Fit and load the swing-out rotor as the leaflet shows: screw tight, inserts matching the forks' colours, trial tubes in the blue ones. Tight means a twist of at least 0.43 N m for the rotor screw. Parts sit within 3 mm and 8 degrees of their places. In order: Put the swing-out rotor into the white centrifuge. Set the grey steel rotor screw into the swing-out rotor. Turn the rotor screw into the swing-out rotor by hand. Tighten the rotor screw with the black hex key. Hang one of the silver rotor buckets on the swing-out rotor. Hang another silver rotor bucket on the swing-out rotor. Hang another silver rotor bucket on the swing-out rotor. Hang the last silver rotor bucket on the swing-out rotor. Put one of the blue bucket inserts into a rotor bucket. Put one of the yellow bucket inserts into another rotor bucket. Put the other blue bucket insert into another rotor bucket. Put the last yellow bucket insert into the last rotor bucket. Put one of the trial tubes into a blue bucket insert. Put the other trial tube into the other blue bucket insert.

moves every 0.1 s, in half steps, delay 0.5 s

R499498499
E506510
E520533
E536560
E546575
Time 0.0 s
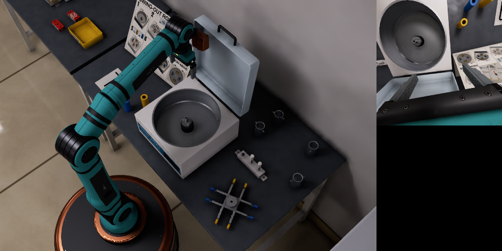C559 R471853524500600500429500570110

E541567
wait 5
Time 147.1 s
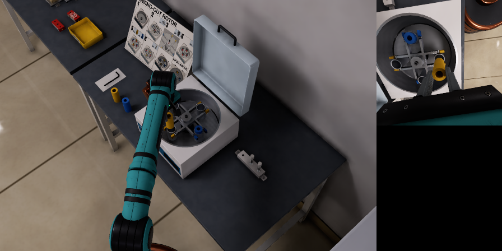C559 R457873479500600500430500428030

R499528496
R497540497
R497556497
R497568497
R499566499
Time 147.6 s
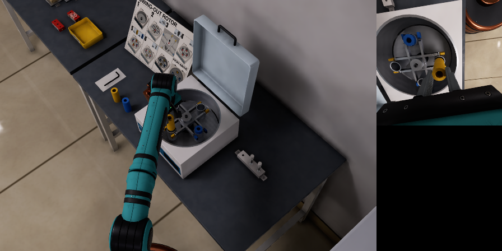C559 R457875478500600500430500428030

R499554499
R499538499
R499520499
hold
hold
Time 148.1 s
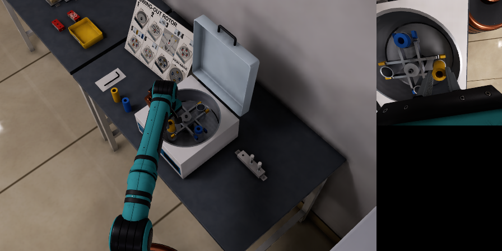C559 R457886478500600500430500428030

hold
R497498497500500500514
R497498497500500500513
hold
hold
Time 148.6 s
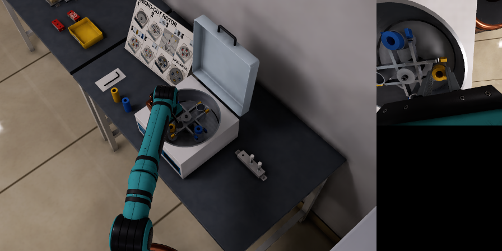C559 R457893478500600500430501428030

R499494499
R497476500
R490456507
R461450529
R430458554
R403478581
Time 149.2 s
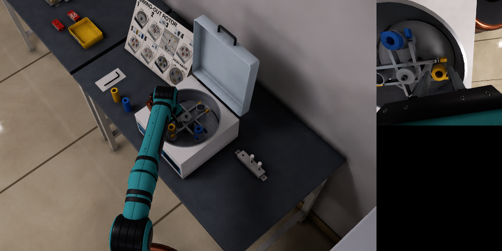C559 R457893478500600500430500428043

R388492592
R383502597
R380508597500500500513
R380514597
R381520596
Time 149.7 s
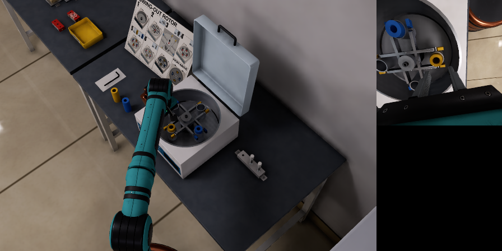C559 R450885484500600500430501428043

R384528596501500501500
R387536593
R398552585
R413564571
R438566549
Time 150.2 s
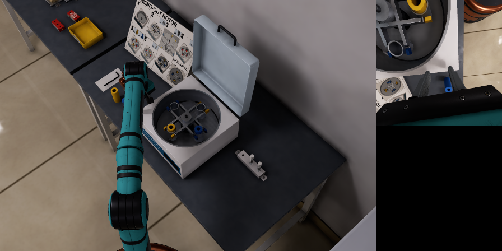C559 R426887504501600500430500428043

R463556528
R483536511
hold
hold
hold
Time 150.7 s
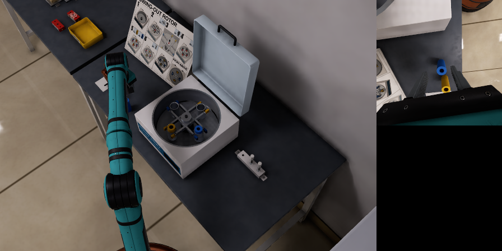C559 R405897523501600500430500428056

hold
hold
hold
R501496499
hold
hold
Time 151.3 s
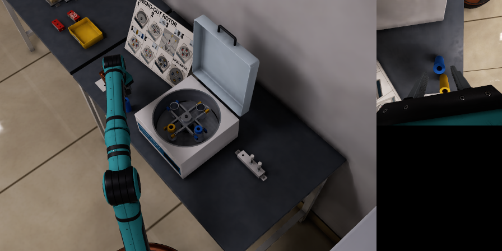C559 R401903525500600500430500428056

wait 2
R497514497
R497530497
R497542497
R499540499
R499528499
R499512499
hold
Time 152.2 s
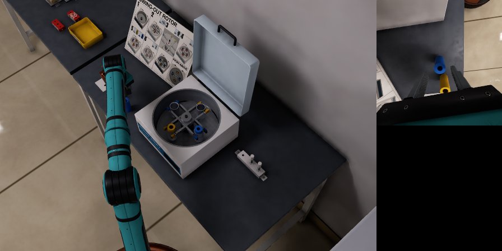C559 R402903525500600500430500428056

hold
R500498497500500500460
R500498497500500500460
R499498499500500500460
R499496499500500500468
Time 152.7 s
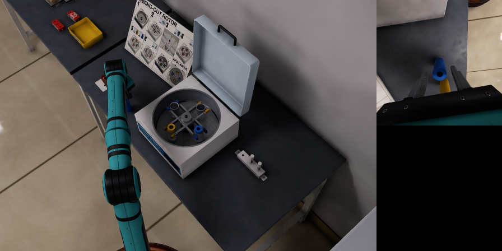C559 R401911525500600500430500428056

hold
hold
R500474497
R501446496
R507408496
R516380493
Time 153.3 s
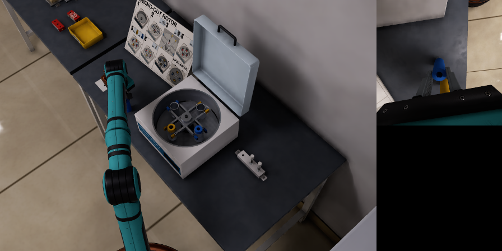C559 R401911525500600500430500428032

R533364488
R554360481
R580372473
R604392466
R624420458
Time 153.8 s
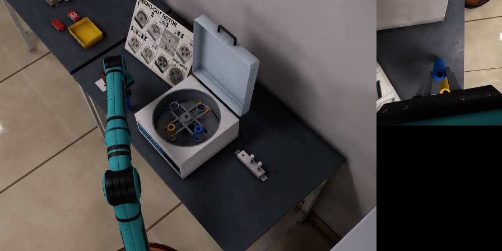C559 R402902525500600500430500428032

R637444454
R645466451
R646480450
R642492451
R631502454
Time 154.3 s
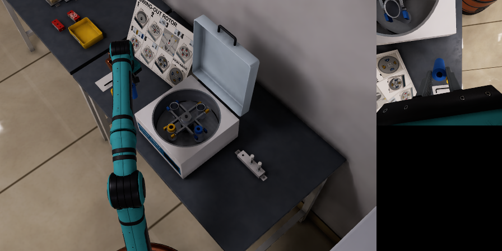C559 R417876520500600500430500428032

R602512465
R573518474
R538514485
R517508492
hold
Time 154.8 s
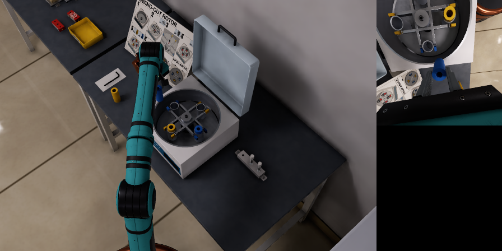C559 R447870511499600500430500428032

hold
hold
R497504497
R497512497
R497522497501500499500
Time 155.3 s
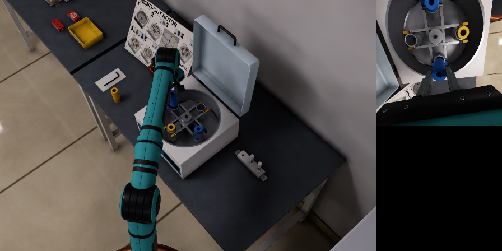C559 R459873507500600500430500428032

R497528497
R497540497
R497554497
R499566499
R499568499
R497558497
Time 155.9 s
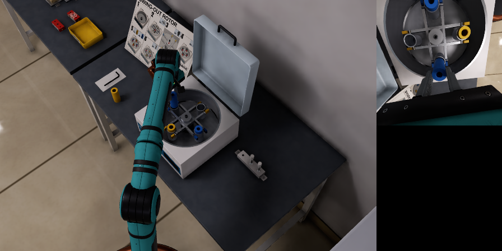C559 R460876507500600500430501428032

R497542497
R497522497
hold
hold
hold
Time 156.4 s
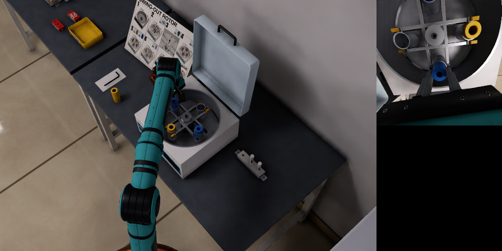C559 R459888507501600500430501428032

R499496499500500500514
R499496499500500500511
hold
hold
R497494497
R496476499
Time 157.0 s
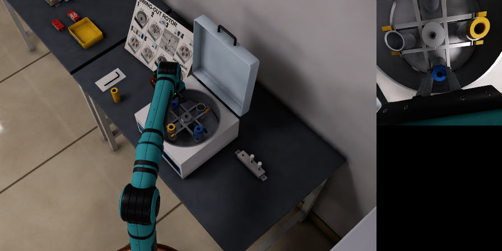C559 R459893507501600501430501428032

R484458504
R452454519
R412468538
R378490552
R363508560
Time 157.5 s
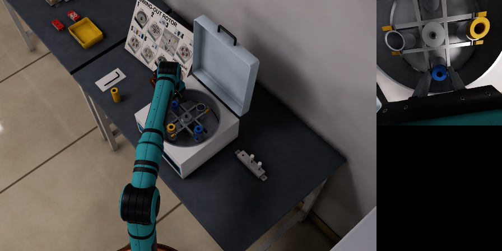C559 R459893507501600501430501428043

R358518560
R356522561500500500513
R356526561
R356528562500500503500
R356532562
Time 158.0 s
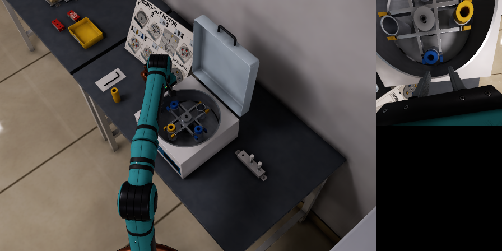C559 R448887512501600501430501428043

R359534562
R366538558
R378540552
R405540540
R432536527
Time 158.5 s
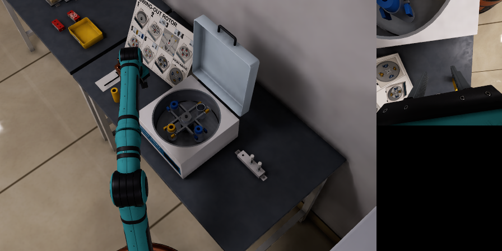C559 R418892525501600500430501428056

R463522514
R484510504
hold
hold
R501514499
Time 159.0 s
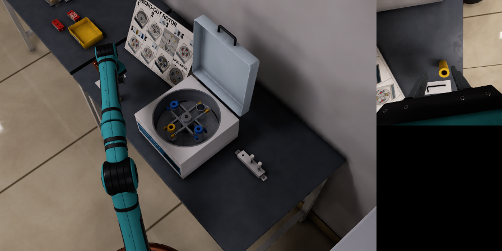C559 R391900537500600500430500428056

R501530499
R501542499
R500540497
R500526497
hold
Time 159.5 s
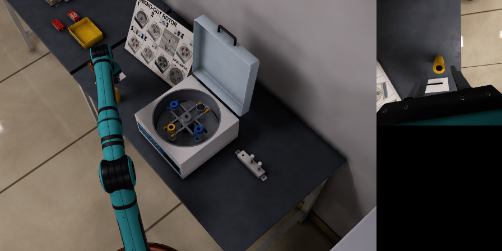C559 R387903539500600500430500428056

R499502499
hold
hold
hold
R500496497500500500460
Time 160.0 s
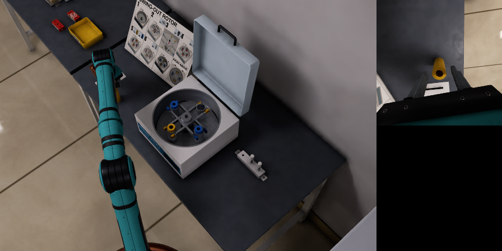C559 R387910539500600500430500428056

R500496497500500500460
R500496497500500500460
hold
hold
hold
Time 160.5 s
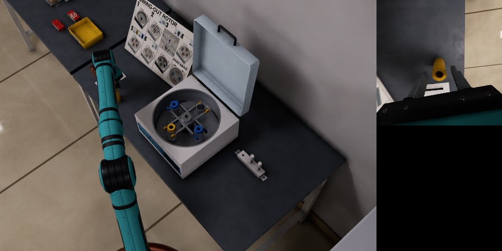C559 R387911539500600500430500428052

R501474499
R506446497
R516408493
R533384488
R560376478
R587380469
R608396459
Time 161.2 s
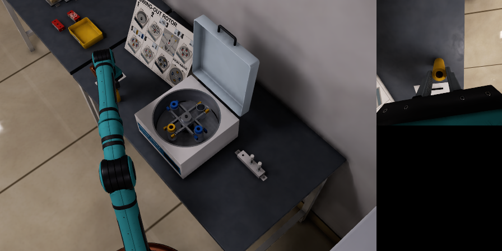C559 R387910539500600500430500428032

R624410455
R634428451
R641442450
R644454447
R646462447
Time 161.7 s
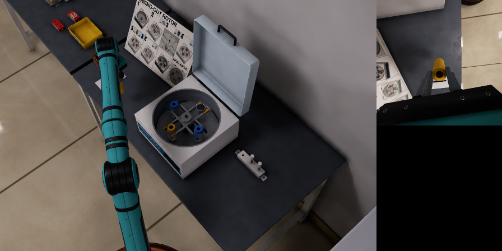C559 R398887536499600500430500428032

R646470447
R648474446
R648478446
R648480446
R648484446
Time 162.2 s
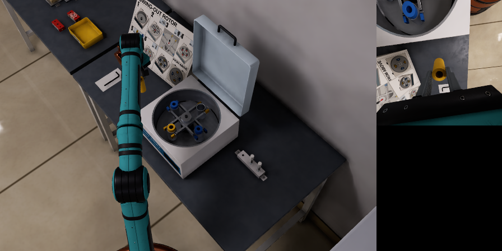C559 R427873526499600500430500428032

R646490447
R642500448
R629510452
R601520463
R568528473
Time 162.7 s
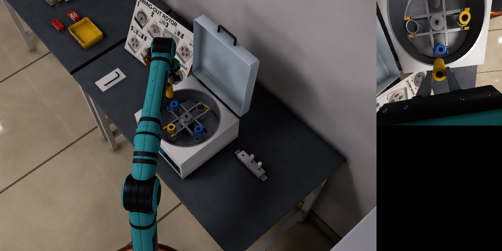C559 R458869515499600500430500428032

R536522485
hold
hold
hold
hold
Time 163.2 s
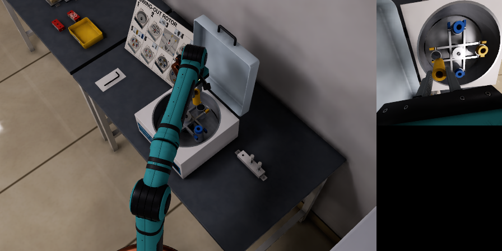C559 R485871505499600500430500428032

hold
R497498497
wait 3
R496504499
R496512499499500501500
R497522497
R497528497
R499542496
R497554497
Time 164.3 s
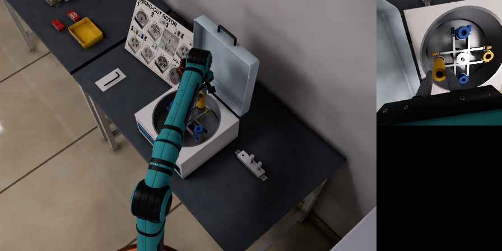C559 R488873504500600500430500428032

R499566499
R499568499
R497556497
R497540497
R497520497
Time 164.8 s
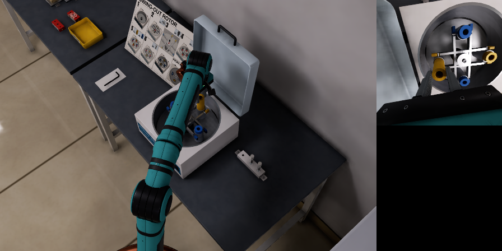C559 R488878504499600499430499428032

hold
hold
hold
R499496499500500500514
R499496499500500500511
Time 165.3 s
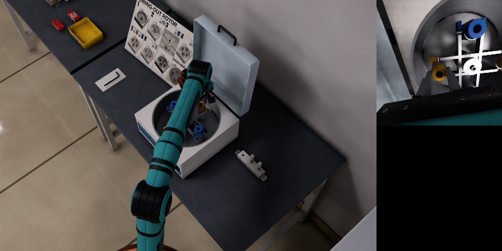C559 R488892504499600499430499428032

hold
hold
R500494497
R501476496
R507456487
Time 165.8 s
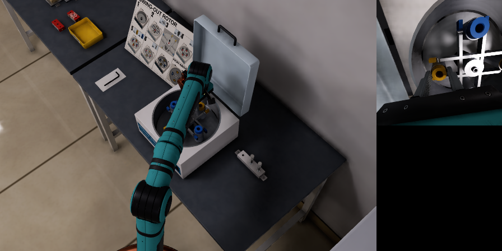C559 R488893504499600499430499428046

R535448461
R565452432
R592468405
R602482393501500499500
R606494388
R609500386500500497495
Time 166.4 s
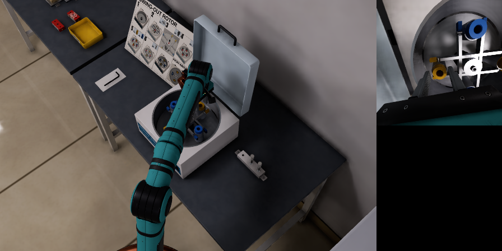C559 R489890504499600499430499428043

R609506386
R609512386
R608520387
R605530390
R595548400
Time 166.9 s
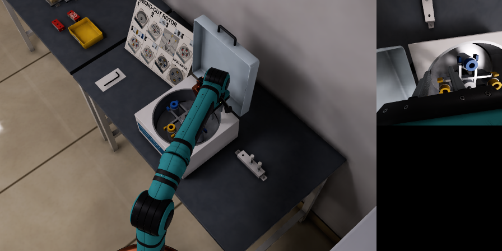C559 R506884486499600500430499428043

R581562414
R556568440
R533560462
R514538483
R503518492
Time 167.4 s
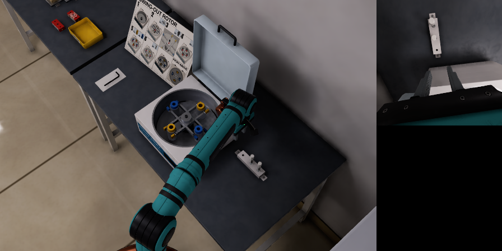C559 R529888463499600500430500428038

hold
hold
hold
R497516500
R497536500
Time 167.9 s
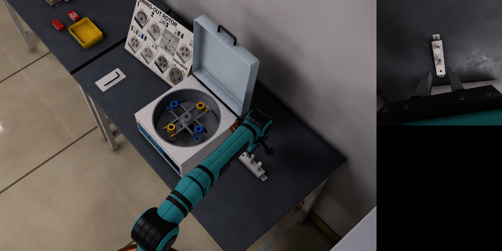C559 R541900451500600500430500428038

R497550500
R499550499
R499532499
hold
hold
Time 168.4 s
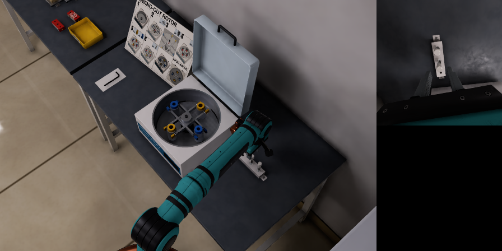C559 R541902451500600500430500428038

hold
R497498497501500499462
hold
hold
hold
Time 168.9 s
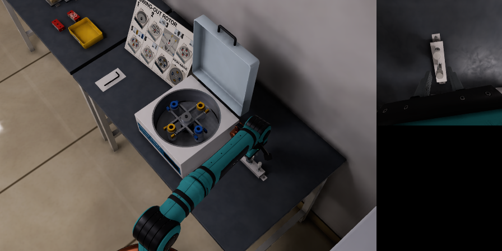C559 R541910451500600500430500428038

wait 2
R499474499
R499448499
R493412501
R483388505
R463372514
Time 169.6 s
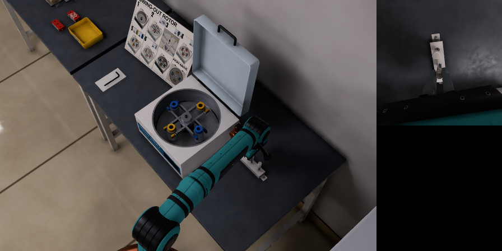C559 R541910451500600500430500428015

R442370523
R416382534
R395398544
R378420552
R368438556
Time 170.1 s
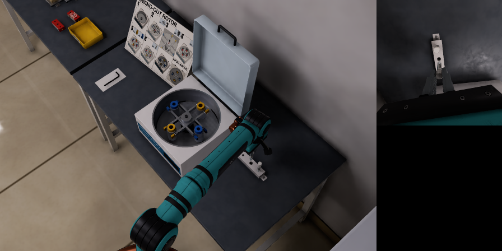C559 R540896452501600500430501428015

R362454559
R362464559
R366472557
R375482552
R398496541
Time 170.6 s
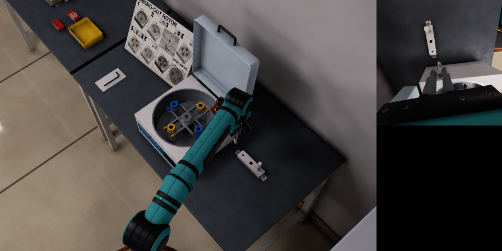C559 R520875460501600500430501428015

R426508530
R457510516
hold
hold
hold
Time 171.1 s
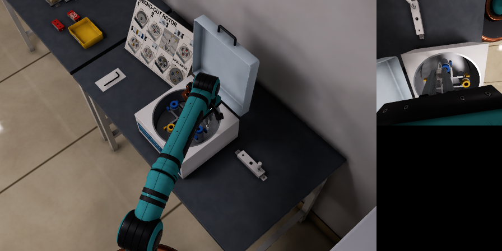C559 R493868472501600500430501428015

hold
R497504497
R497512497
R497520497
R499524499
R499534499
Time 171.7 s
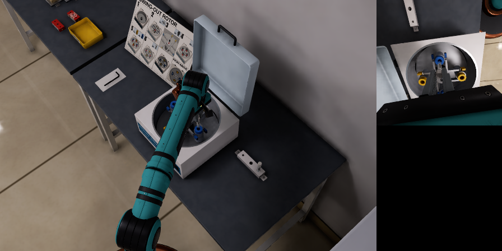C559 R486870475500600500430500428015

R499544499
R497554497
R497558497
R497550497
R499538499
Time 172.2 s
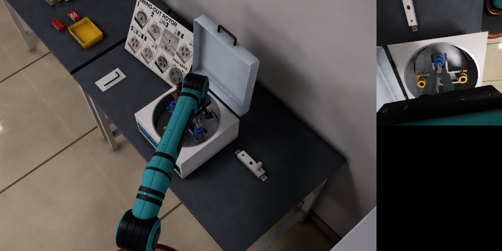C559 R486874475500600500430500428015

R499520499
hold
hold
hold
R499496496500500497514
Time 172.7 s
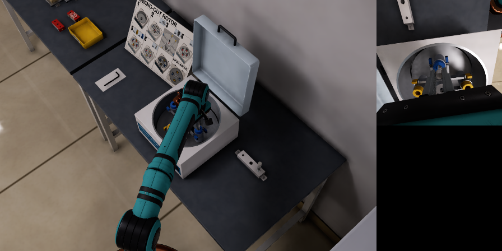C559 R486885475500600500430500428015

R499496496499500499512
hold
R499498499500500500500
R499494499
R499476499
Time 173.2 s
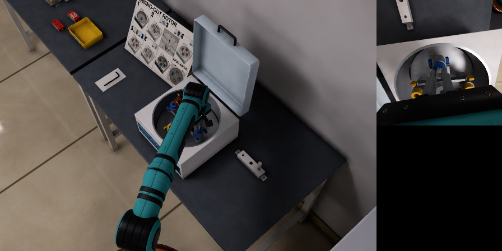C559 R486887475500600500430500428015

R504456496501500501500
R530452482
R563460464
R597486445
R616508435
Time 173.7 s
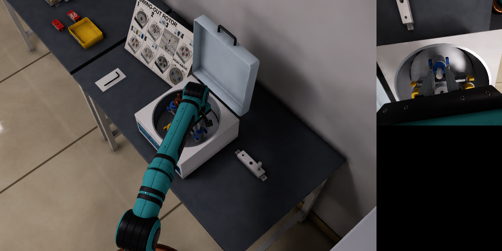C559 R486887475501600500430501428027

R626526431
R627534430
R627538430
R627540430499500499512
R627544430
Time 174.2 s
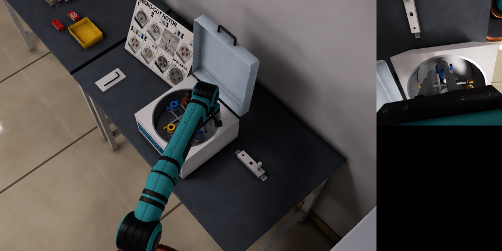C559 R497880469500600501430500428027

R626546431
R616550435
R603550442
R578548455
R556540468
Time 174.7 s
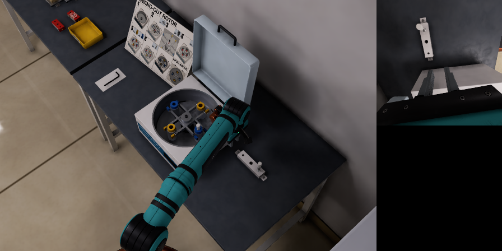C559 R523888455500600500430500428037

R530526482
hold
hold
hold
R497516497
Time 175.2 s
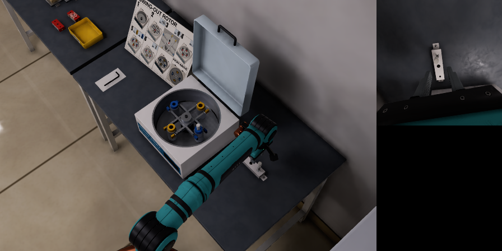C559 R546898443500600500430500428039

R497536497
R497550497
R499550499
R499532499
R499516499
hold
